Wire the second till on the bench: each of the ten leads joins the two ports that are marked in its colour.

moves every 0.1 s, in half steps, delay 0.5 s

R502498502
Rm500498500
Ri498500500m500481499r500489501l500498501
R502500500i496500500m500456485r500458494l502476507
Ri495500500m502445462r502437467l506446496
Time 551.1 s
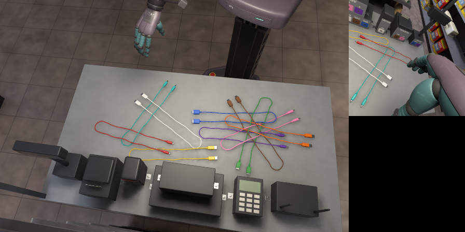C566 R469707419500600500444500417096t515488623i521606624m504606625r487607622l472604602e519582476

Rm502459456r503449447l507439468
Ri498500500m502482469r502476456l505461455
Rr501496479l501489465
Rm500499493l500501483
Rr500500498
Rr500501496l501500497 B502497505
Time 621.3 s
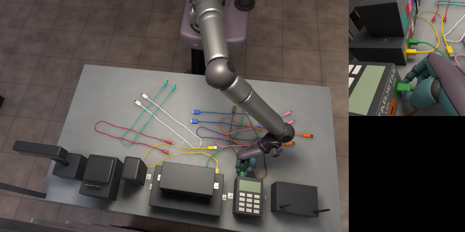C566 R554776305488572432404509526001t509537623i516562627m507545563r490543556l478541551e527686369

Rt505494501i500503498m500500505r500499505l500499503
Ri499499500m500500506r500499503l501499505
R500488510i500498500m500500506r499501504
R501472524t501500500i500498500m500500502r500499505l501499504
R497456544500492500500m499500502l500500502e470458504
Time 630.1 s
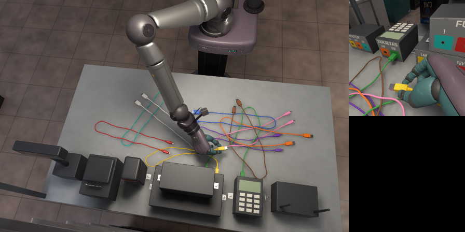C566 R537772328571571499503495400002t515534625i516559626m506545563r490542556l478542551e471667398

B502508501
hold
hold
hold
hold
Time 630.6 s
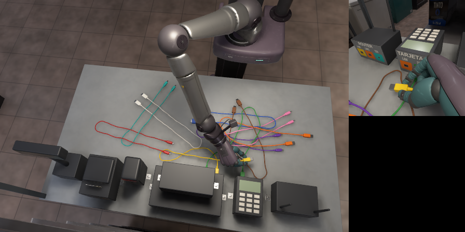C566 R558772317571571499503495400002t515534625i516559626m506545563r490543556l478542551e492667388

hold
hold
hold
R512496499500512500500t500516495i503484495
R525494501500522500500t500520493i503481493
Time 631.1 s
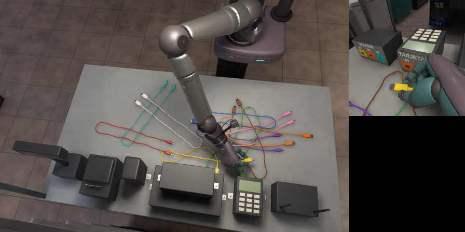C566 R558772318571571499503495400002t515534625i516559626m506545563r490543556l478542551e492667388

R536494505500528498500i504480492e484522512
R538494506502528498500e527482472
R537494502500530500500t502520493e559456442
R543494499500538500500e591442419
R553494499500550500500t506520493i499482493e622444402
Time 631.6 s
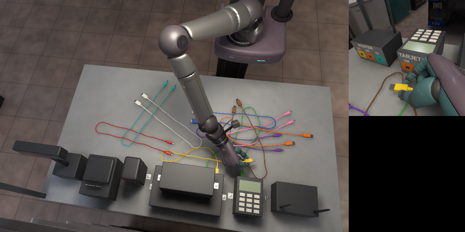C566 R560772317571571494497495400002t514535625i516559626m506545563r490543556l478542551e489670391

R563494499502560500500t508523492i500479491e643456395
R569496499500566502500t509527490i502475489
R572496501500568502500t509530487i506471486
R574498502500568502500t507534484i506469484
R576500502500568500500t507537482i507466482
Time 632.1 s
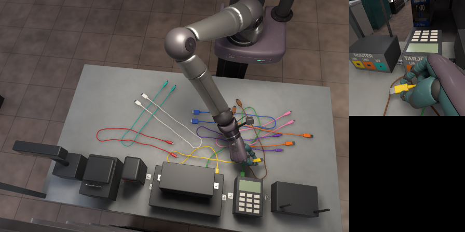C566 R569770317569569477473495404001t510535624i518558626m506545562r490543556l478542551e501663380

R578500501500568500500t507538481i508464480
R578500501500568498500i507464480
R580498501500568498500
R582498499500570498500
R582498499500568498500
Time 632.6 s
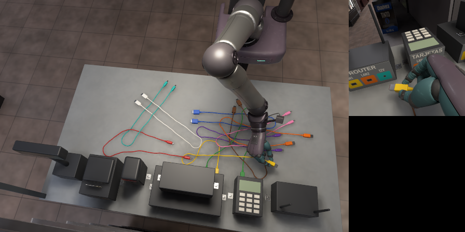C566 R583769315550569448431496428001t514535625i516558626m506545562r490543556l478542551e530663362

R582498499500568498500
R579498497498568498500t507534484i506467483r500501499
R576500494498566498500t506527489i505474489e625556501
R573508486498564500500t505520493i503481493m500501499e632540514
R560518473498554498500m500501500e619540519
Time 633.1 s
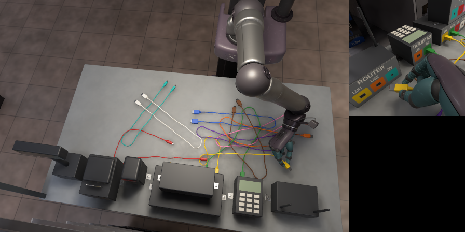C566 R599769314519569430405496470001t514535625i516558626m506545562r490543556l478542551e554675353

R538534457500538498500e588546518
R516538450500522498500e552550511
R500532453
R495520466t505520493i503478491m500499500
R496510482t504519494i502479492
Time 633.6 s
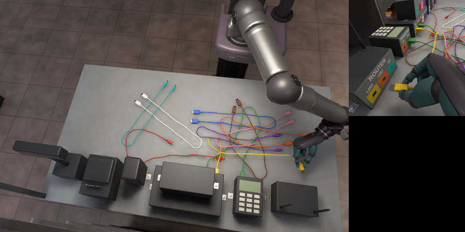C566 R614771311485568428401496517002t514535625i516559627m506546562r490543556l478542551e580687354

Rt505519494
hold
hold
hold
hold
